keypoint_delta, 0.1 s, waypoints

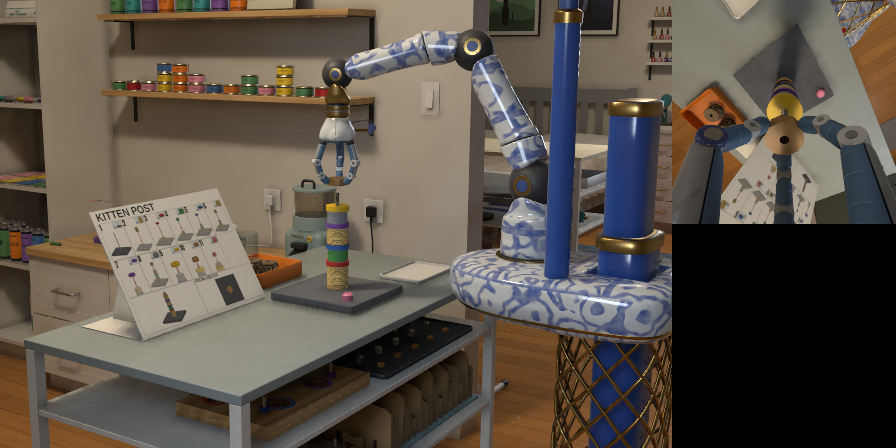R 4 319 2261, 0 100 1, -13 1 -99, 38, tips 0 -26 146, 23 13 146, -25 14 146. Base. Camera 620, 0 19 98, 100 0 0

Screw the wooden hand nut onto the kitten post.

R499514501500500483504500513t500508497i492497497m510492496 B500500500
